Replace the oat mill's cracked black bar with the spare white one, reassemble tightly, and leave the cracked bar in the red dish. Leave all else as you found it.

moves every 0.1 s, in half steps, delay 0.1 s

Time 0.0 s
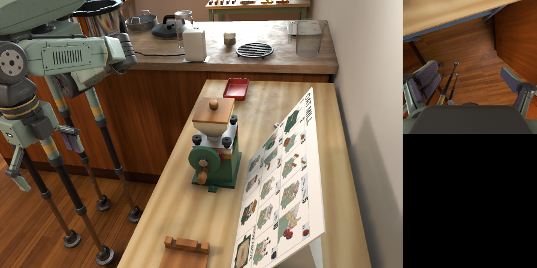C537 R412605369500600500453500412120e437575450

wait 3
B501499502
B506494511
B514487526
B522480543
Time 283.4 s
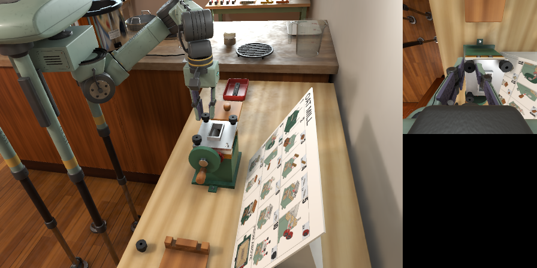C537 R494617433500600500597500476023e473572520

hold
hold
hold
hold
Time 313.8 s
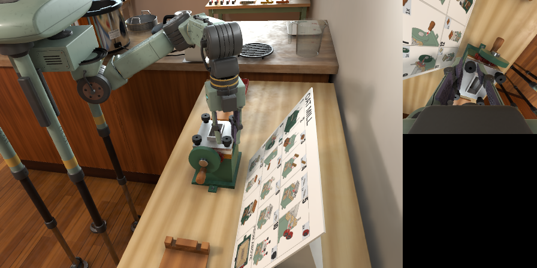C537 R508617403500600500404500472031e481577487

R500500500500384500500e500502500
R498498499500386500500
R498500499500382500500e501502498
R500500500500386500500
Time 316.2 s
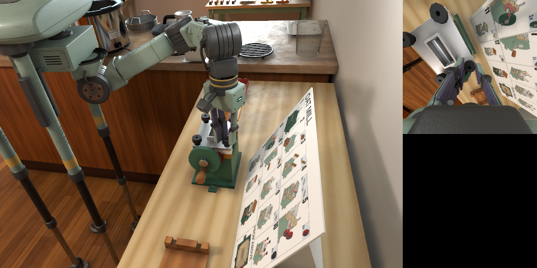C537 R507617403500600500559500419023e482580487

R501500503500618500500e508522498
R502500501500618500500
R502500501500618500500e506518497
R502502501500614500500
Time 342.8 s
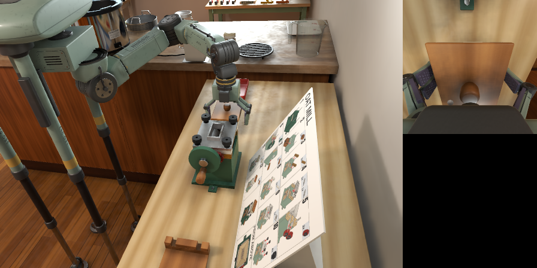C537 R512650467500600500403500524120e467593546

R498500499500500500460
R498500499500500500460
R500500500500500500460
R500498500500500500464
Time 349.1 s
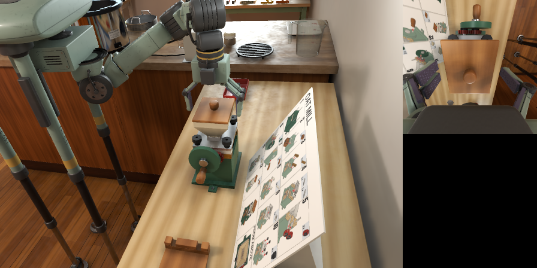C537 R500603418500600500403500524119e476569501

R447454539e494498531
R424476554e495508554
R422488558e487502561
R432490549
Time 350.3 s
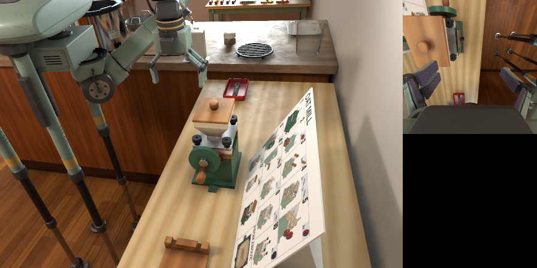C537 R479593434500600500403500524119e471568517

hold
hold
hold
hold
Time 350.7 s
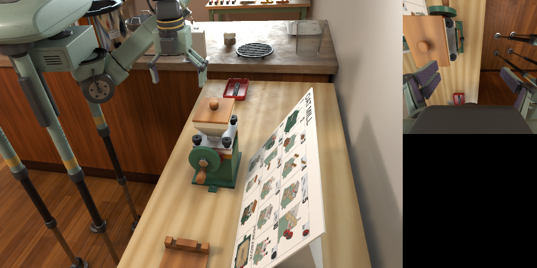C537 R479593434500600500403500524119e471568517

hold
hold
hold
hold
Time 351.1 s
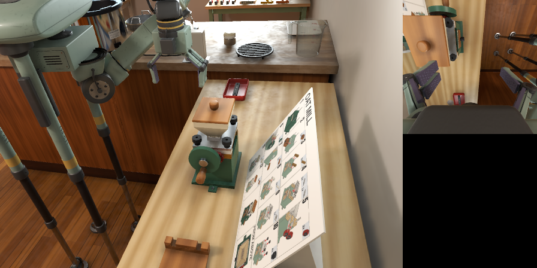C537 R479593434500600500403500524119e471568517

done
